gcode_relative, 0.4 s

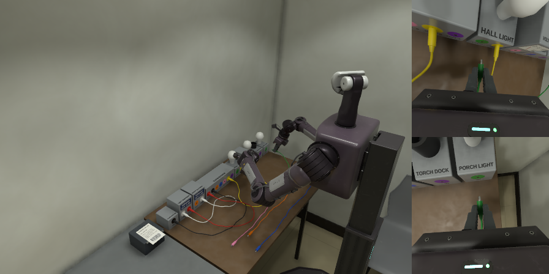R 567 -476 62, 33 -1 -94, -2 -100 0, 10. L 567 -122 67, 36 -40 -84, 3 -90 44, 10. Base. Camera -244 1229 1132, 56 -68 -47, -77 -64 -1

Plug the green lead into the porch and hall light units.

T1 G91 G1 X12.6 Y-0.3 Z-13.0 A0.0 B-0.1 C0.9 S0.1
T2 G91 G1 X13.3 Y-4.4 Z-15.7 A-0.1 B-0.1 C-1.1 S0.1
